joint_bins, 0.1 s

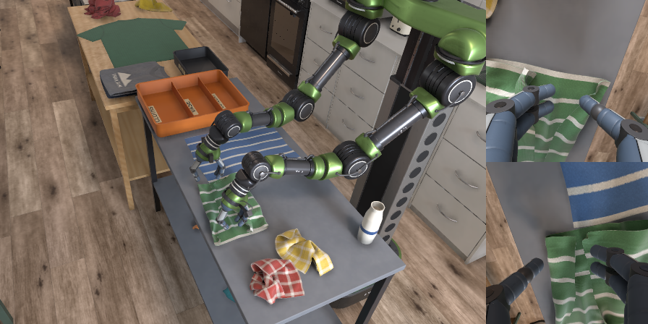R joints -13 42 62 -13 -65 -161, 762 -90 69, 2 0 -100, -100 8 -2, 57, tips 0 -38 146, 12 37 147, -12 36 147. L joints -7 41 64 -9 -65 -166, 768 155 69, 1 0 -100, 99 11 1, 30, tips 0 24 146, 12 -23 147, -12 -23 147. Torso joints 600. Base. Camera 1150 924 1083, -35 -67 -65, -90 42 5

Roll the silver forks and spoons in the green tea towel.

128 130 122 126 133 131 127 128 128 128 128 128 128 128 128 128 128 133 117 127 135 129 41 128 124 126 128 131 126 128 131 126 128 128 128 128
